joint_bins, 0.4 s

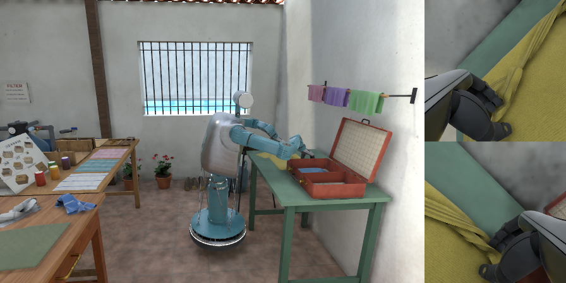R joints 92 34 -81 97 46 -74 64, 639 -137 19, 0 0 -100, 100 3 0, 31, tips 15 24 124, 21 69 125, 4 70 125. L joints 92 44 -85 124 42 -86 82, 535 150 21, 0 0 -100, -100 -3 0, 31, tips 15 -24 124, 21 -70 125, 4 -70 125. Torso joints 154. Base. Camera -124 -1820 682, 4 96 -27, 100 -4 0

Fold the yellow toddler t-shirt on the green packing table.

129 136 124 148 126 122 140 79 128 128 128 128 128 128 128 128 128 125 131 128 144 125 119 137 79 128 128 128 128 128 128 129 128 129 128 128 128 128
